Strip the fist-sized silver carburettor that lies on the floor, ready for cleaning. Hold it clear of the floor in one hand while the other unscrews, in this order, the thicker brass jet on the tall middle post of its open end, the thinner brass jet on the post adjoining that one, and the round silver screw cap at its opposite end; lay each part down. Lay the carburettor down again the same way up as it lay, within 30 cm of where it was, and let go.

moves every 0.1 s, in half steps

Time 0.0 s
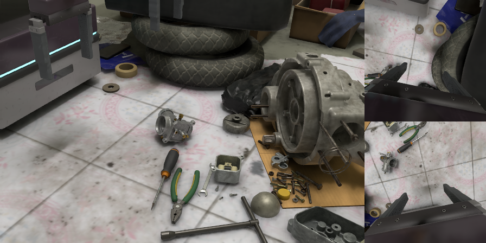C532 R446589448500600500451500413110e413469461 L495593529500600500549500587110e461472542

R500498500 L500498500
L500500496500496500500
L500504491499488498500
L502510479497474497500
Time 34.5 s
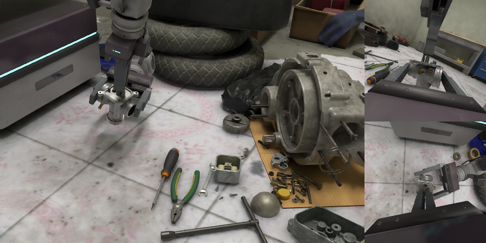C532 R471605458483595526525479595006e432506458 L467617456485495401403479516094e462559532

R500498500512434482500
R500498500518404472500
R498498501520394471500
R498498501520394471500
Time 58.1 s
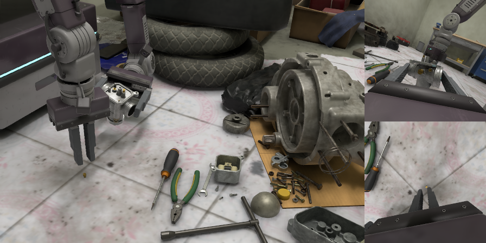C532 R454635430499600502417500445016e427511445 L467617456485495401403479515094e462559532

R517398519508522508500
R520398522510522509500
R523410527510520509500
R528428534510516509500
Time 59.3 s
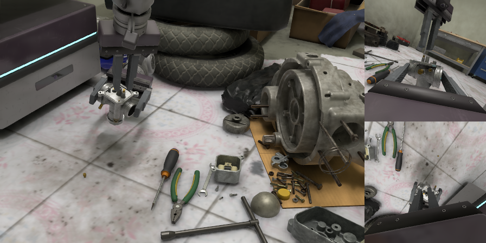C532 R474602452483595525406492468016e431509455 L467617456485495401403479515094e462559532

R504512514
R501512506
R499508503
hold
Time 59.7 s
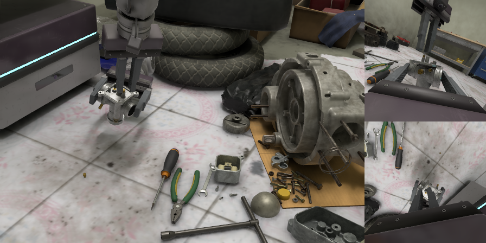C532 R474604454483595526406492468016e432512456 L467617456485495401403479515094e462559532

hold
R500498500500500500500
hold
hold
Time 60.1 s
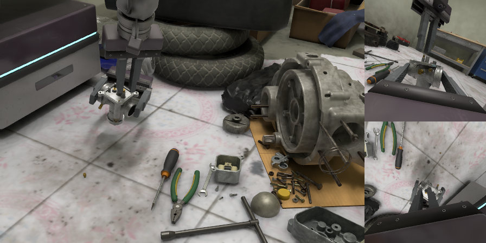C532 R474605454483595526406492468016e432512456 L467617456485495401403479515094e462559532

R498500501
R496502502
R497506503500498500500
R497508503
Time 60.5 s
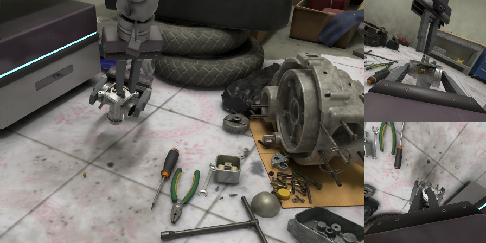C532 R474605455483595526406492467016e432512456 L467617456485495401403479515094e462559532

R497510503
R497508503
R497506503
R498504501
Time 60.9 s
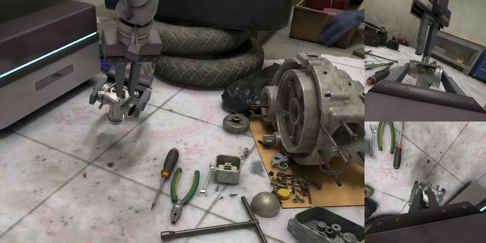C532 R474608455483595526406492467016e432513456 L467617456485495401403479515094e462559532

R498502501
hold
hold
R500498500500500500484
hold
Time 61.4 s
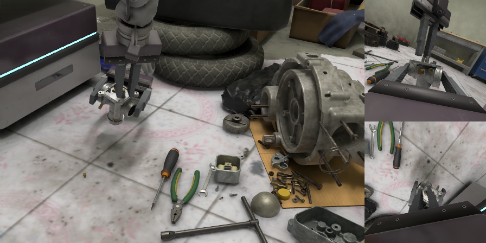C532 R474608455483595526406492467016e432513456 L467617456485495401403479515094e462559532

hold
hold
R500498500502498499500
R500498500504482494500
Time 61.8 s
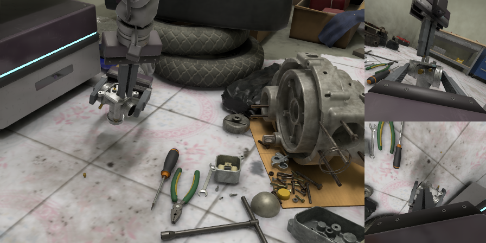C532 R474608455483595527407493465004e432514456 L467617456485495401403479515094e462559532

R501498502506462489500
R503496503510440483500
R504498505513422479500
R502498505516414478500
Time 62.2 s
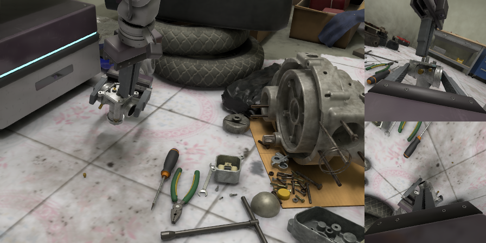C532 R474608456483595526434508426004e432514457 L467617456485495401403479515094e462559532

R502496505516414478500
R502496505515414476500
R501496506515416476500
R498496505513432481500
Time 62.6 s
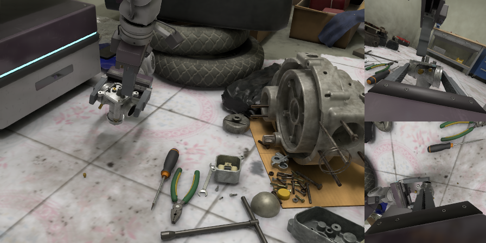C532 R475608457483595526485524404004e433515457 L467617456485495401403480516094e462559532

R499498503510450487500
R499498503504472494500
hold
hold
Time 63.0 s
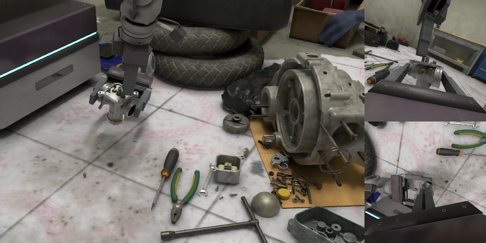C532 R475608458482595526509528404004e433515458 L467617456485495401403479515094e462559532

hold
R498498501500500500510
hold
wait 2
R499496498
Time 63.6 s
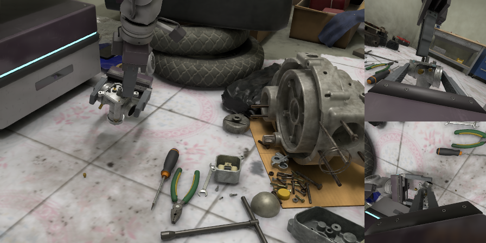C532 R475608458482595526509528404014e433515458 L467617456485495401403479515094e462559532

R499494498
R501492497
R502492499
R500494500498510501500
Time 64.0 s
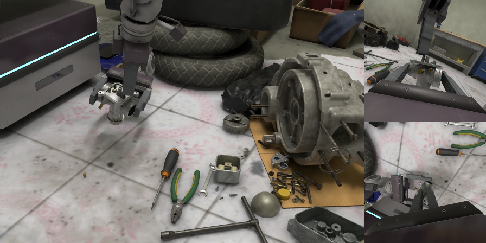C532 R475607457482595526508528404014e433515458 L467617456485495401403479515094e462559532

R498496501496524506500
R497496499492548512500
R497498499486576522500
R497496499483594525500
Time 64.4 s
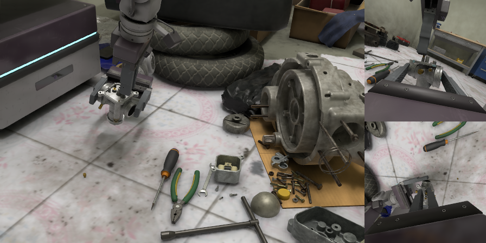C532 R475606457482595526464519408014e433514457 L467617456485495401403479515094e462559532

R498498501482600528500
R497498499482602528500
R496498500482602528500
R496496500482602528500
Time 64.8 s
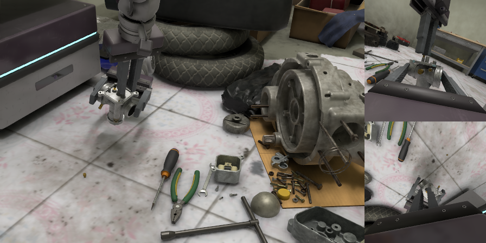C532 R474606457483595526410495458014e432513457 L467617456485495401403479515094e462559532

R496498502482602528500
R497498499482602528500
R497498499482602528500
R497498499482602528500
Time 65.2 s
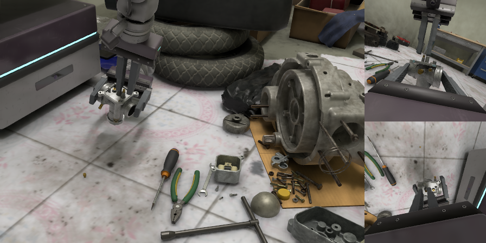C532 R474606457483595526409474533014e432512457 L467617456485495401403479515094e462559532

R496498502482602528500
R497498499482600528500
R497498499482598528500
R497498499484584522500
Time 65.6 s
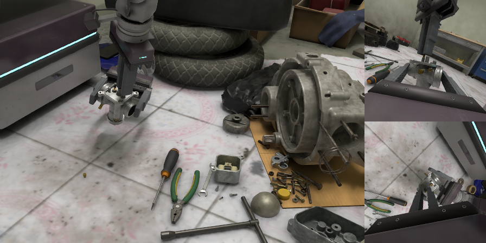C532 R473606457482595526461469587014e432511457 L467617456485495401403479515094e462559532

R498496501489556516500
R498498501494530507500
R499502503497514503500
R499504503500506500500
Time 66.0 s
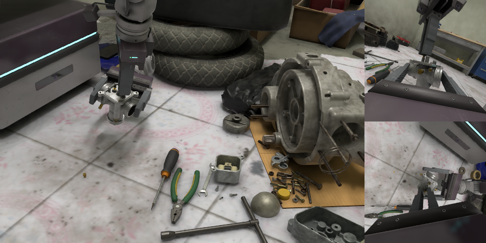C532 R473607457483595526482471594014e432510457 L467617456485495401403479515094e462559532

R498504501500504500500
R498500501
hold
hold
R500500500
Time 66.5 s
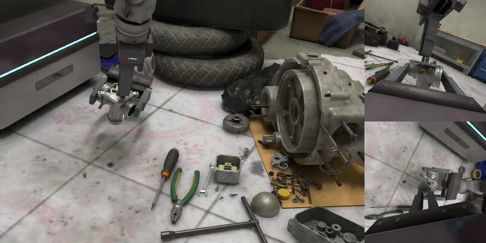C532 R473607457483595527483471594014e432510457 L467617456485495401403479515094e462559532

hold
hold
R498500501500500500486
hold
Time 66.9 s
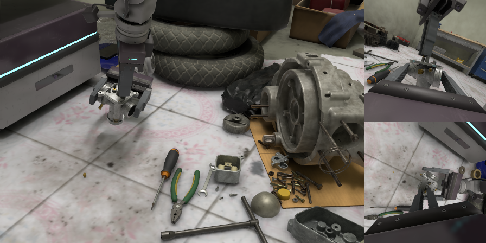C532 R473607457483595527483471594004e432511457 L467617456485496401403479515094e462559532

hold
hold
hold
hold
R500500500507456486500
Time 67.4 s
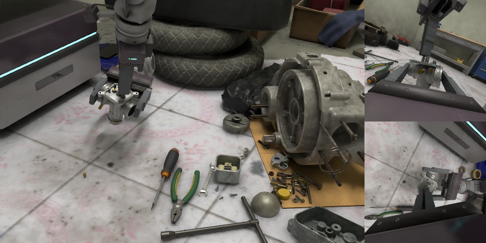C532 R473607457483595527479470593004e432511457 L467617456485496401403479515094e462559532

R500500500515412474500
R498500501519394470500
R498500501519392470500
R499500503519392470500
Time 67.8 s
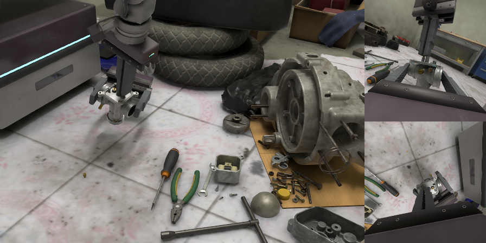C532 R473607457484595527416472547004e432510457 L467617456485495401403479515094e462559532

R499500503519392470500
R498500501519392470500
R498500501519392468500
R498500501519392468500
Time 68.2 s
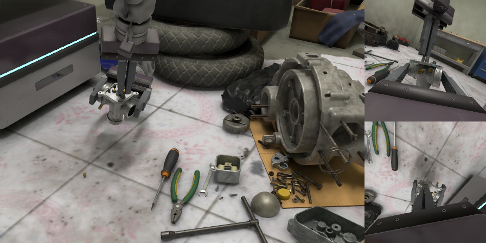C532 R473607457484595527405493468004e432510457 L467617456485495401403479516094e462559532

R498500501518392470500
R498500501518392470500
R498500501518392470500
R498500501518394470500
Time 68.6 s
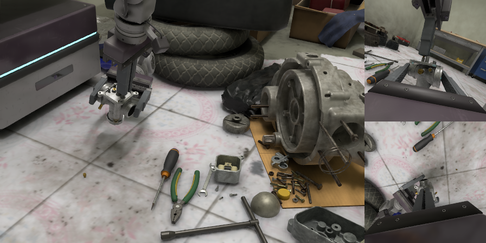C532 R473607457484595527458518411004e432510457 L467617456485496401403479516094e462559532

R498500501518394470500
R498500501518392470500
R498500501518392470500
R498500501518392470500
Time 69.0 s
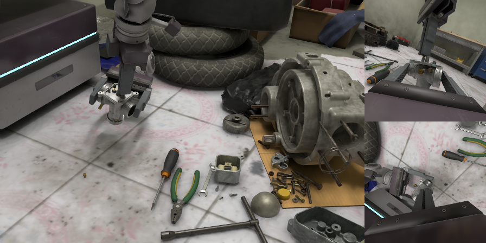C532 R473607457484595527538531413004e432510457 L467617456485496401403479516094e462559532

R498500501519392470500
R498500501519392470500
R498500501518394470500
R498500501517394469500
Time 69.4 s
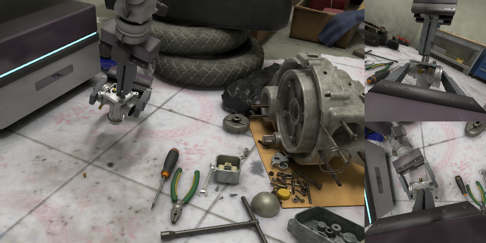C532 R473607457483595527593524472004e432511457 L467617456485496401403479515094e462559532

R498500501517392469500
R498500501518392470500
R498500501517400473500
R498502501512438482500
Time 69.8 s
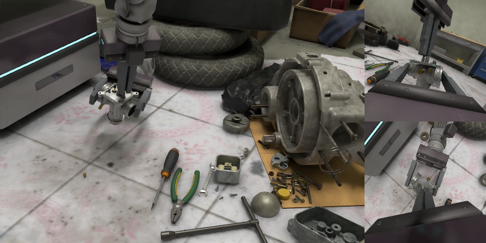C532 R473607457483595527589503545004e432511457 L467617456485496401403479515094e462559532

R498500501505476491500
hold
hold
R500502500498502501510
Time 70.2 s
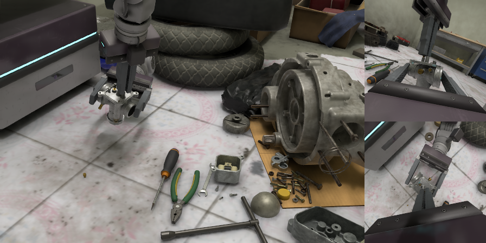C532 R473607457484595527587501549004e432510457 L467617456485496401403479515094e462559532

hold
hold
R498500501
hold
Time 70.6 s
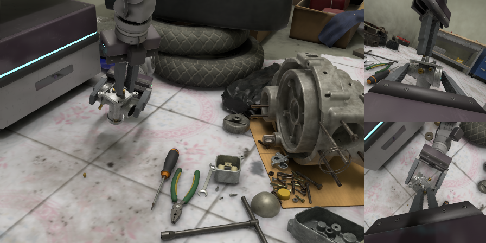C532 R473607457484595527587501549014e432510457 L467617456485495401403480516094e462559532

R499496498
R499492498499508503500
R501492497494542511500
R502496499486578522500
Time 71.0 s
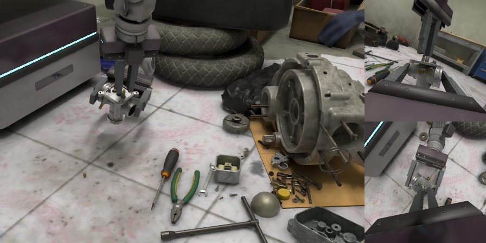C532 R473606457484595527595508530014e432510457 L467617456485495401403479515094e462559532

R500498500483598527500
R498498501482600530500
R498498501482600530500
R498498501482600528500
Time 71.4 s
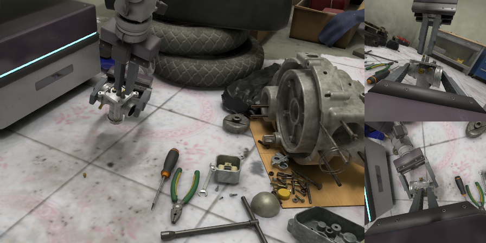C532 R473606457483595527586527457014e432510457 L467617456485495401403479515094e462559532

R500498500483602527500
R500498500483602527500
R500498500482600530500
R500498500482600530500
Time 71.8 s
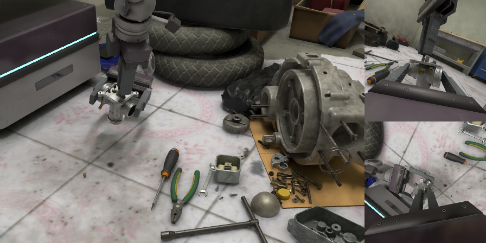C532 R473606457483595527526530408014e432510457 L467617456485495401403479515094e462559532

R500498500483600527500
R498498501483600527500
R498498501482602530500
R500498500482602530500
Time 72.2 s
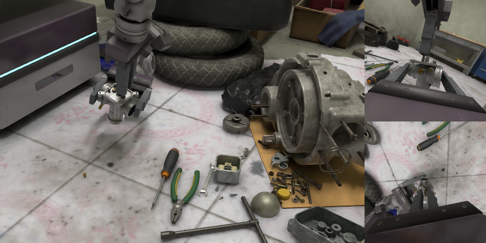C532 R473606457483595527451515414014e432510457 L467617456485495401403479515094e462559532

R500498500483600527500
R498498501483600527500
R498498501482600530500
R500498500482600530500
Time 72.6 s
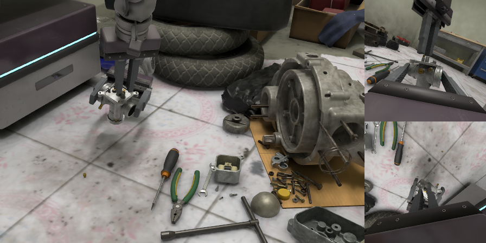C532 R473606457483595527405491471014e432510457 L467617456485495401403479515094e462559532

R500498500482600528500
R500498500482602528500
R500498500483602527500
R498498501483600527500
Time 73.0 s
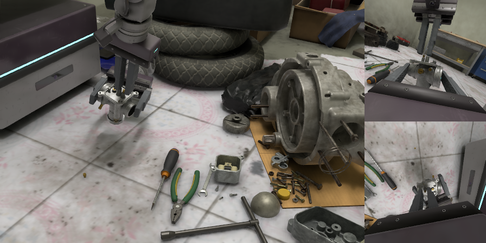C532 R473606457484595527415473545014e432510457 L467617456485495401403479515094e462559532

R498498501482600528500
R500498500482600528500
R500498500482600528500
R500498500485594526500
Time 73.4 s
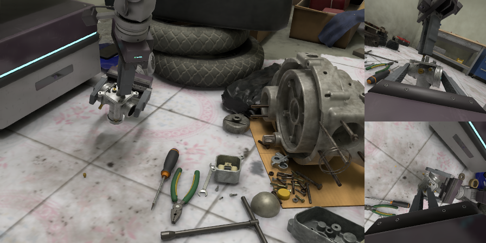C532 R473606457483595527465469589014e432510457 L467617456485495401403479515094e462559532

R500498500490560517500
R500498500496522506500
hold
hold
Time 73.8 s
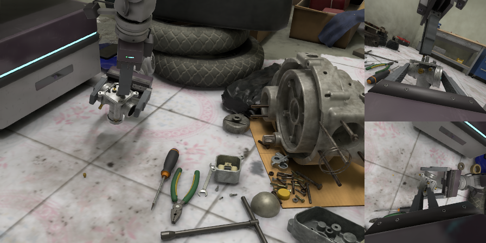C532 R473606457483595527493472596014e432510457 L467617456485495401403479515094e462559532

R499504503
R497506503
hold
R498500501
hold
R498500501500500500486
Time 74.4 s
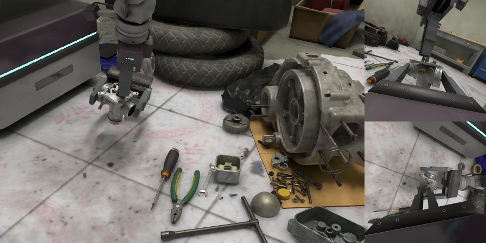C532 R473607457484595527492471596014e432510457 L467617456485495401403479515094e462559532

hold
hold
hold
hold
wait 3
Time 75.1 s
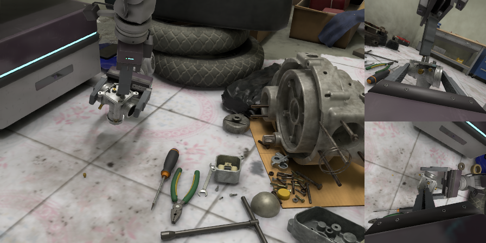C532 R473607457484595527492471596004e432510457 L467617456485495401403479515094e462559532

R498500501508456488500
R498500501515412476500
R498502501518394470500
R498502501519392468500
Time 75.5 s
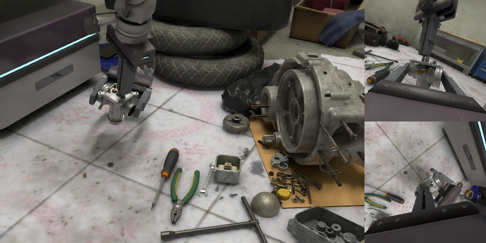C532 R473607457483595527435469570004e432511457 L467617456485496401403479515094e462559532

R498500501519392468500
R498500501518392470500
R498500501518392470500
R498502501519392470500
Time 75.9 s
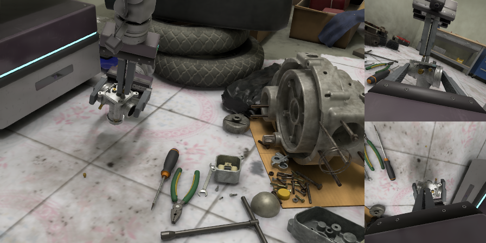C532 R473607457484595527401484497004e432510457 L467617456485496401403479515094e462559532

R498500501519392470500
R498500501518390470500
R498500501517390469500
R498502501519392470500
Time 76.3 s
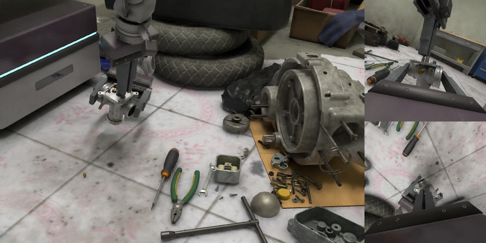C532 R473607457484595526426506433004e432510457 L467617456485496401403479515094e462559532

R498502501519392470500
R498502501519392470500
R498500501517392469500
R498500501517392469500
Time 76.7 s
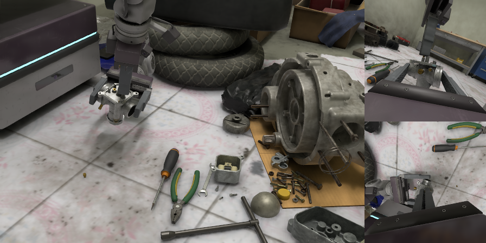C532 R473607457484595527508528404004e432510457 L467617456485496401403479515094e462559532

R498500501518390470500
R498502501518390470500
R498502501519392470500
R498500501519392470500
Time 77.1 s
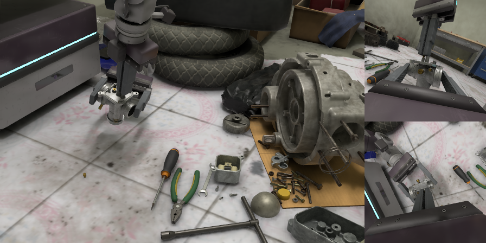C532 R473607457483595527579529446004e432511457 L467617456485496401403479515094e462559532

R498502501519392468500
R498502501517392469500
R498502501517392469500
R498500501519390470500
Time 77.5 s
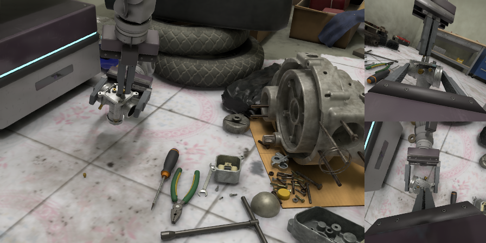C532 R473607457484595527597510523004e432510457 L467617456485496401403479515094e462559532

R498500501519392470500
R498502501518400470500
R498502501509436481500
R498502501503474492500
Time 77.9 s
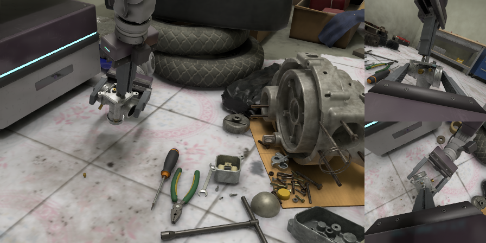C532 R473607457484595527569491572004e432510457 L467617456485496401403479515094e462559532

hold
hold
R498502501500500500510
hold
hold
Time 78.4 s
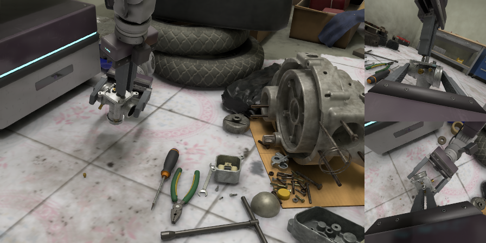C532 R473607457484595527568491573009e432510457 L467617456485496401403479515094e462559532

hold
R500496500
R502492499
R501490497499508503500
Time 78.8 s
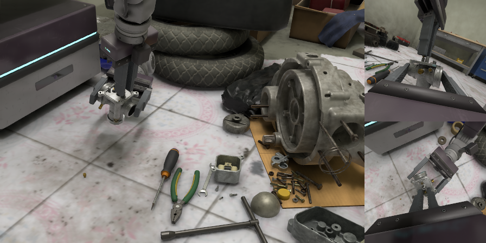C532 R473607457484595527568491572014e432510457 L467617456485495401403479515094e462559532

R501492497492544512500
R500496500485584524500
R498498501482602530500
R498498501482606530500
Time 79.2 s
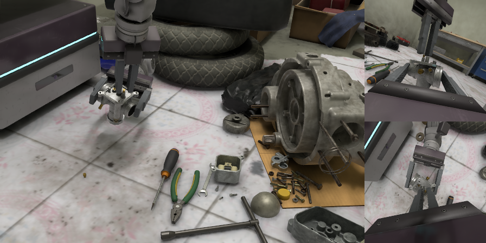C532 R473606457483595527597511520014e432510457 L467617456485495401403479515094e462559532

R500498500482608530500
R500498500481608530500
R498498501481606530500
R498498501481606530500
